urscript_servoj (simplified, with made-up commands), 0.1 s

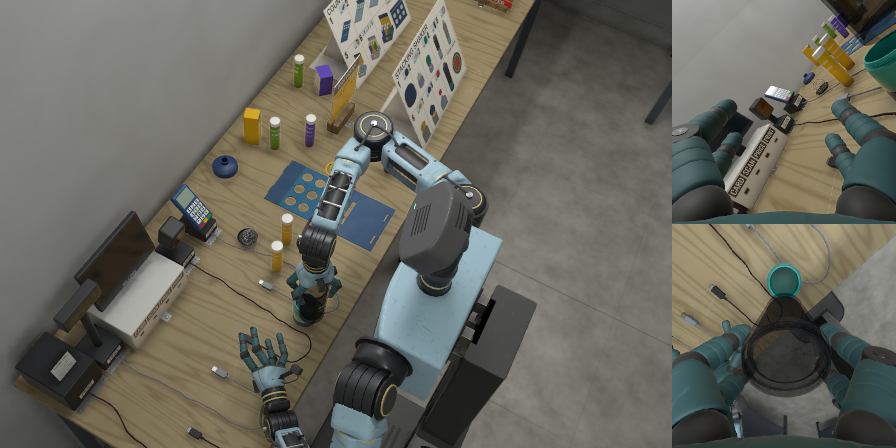R joints 91 23 -97 123 87 -84 -126, 312 -15 237, 0 0 -100, -69 -72 0, 59, tips 19 -36 130, 19 39 131, -19 37 131, -19 -33 131. L joints -21 45 -32 103 8 34 53, 380 115 135, 69 -73 7, -42 -47 -78, 86, tips 19 51 131, 19 -51 131, -19 -51 131, -19 51 131. Torso joints 861. Base. Camera -7 694 1737, 20 -51 -84, -88 -47 7
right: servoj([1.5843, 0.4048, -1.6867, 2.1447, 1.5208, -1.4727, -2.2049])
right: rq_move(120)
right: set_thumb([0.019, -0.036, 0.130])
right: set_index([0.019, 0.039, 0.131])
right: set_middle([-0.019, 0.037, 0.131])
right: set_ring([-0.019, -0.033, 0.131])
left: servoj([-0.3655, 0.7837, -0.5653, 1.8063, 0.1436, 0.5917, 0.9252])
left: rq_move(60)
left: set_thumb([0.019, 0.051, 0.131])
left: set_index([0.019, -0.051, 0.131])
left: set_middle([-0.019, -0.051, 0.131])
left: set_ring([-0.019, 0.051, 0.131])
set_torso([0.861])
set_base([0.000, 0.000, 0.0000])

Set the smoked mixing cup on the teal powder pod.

right: servoj([1.5841, 0.4051, -1.6864, 2.1441, 1.5212, -1.4725, -2.2058])
right: rq_move(154)
right: set_thumb([0.018, -0.002, 0.120])
right: set_index([0.022, -0.014, 0.107])
right: set_middle([-0.016, -0.014, 0.107])
right: set_ring([-0.016, 0.016, 0.107])
left: servoj([-0.3162, 0.7603, -0.7557, 1.8568, 0.2642, 0.3404, 1.1880])
left: rq_move(59)
left: set_thumb([0.019, 0.051, 0.130])
set_base([0.000, 0.000, -0.0004])
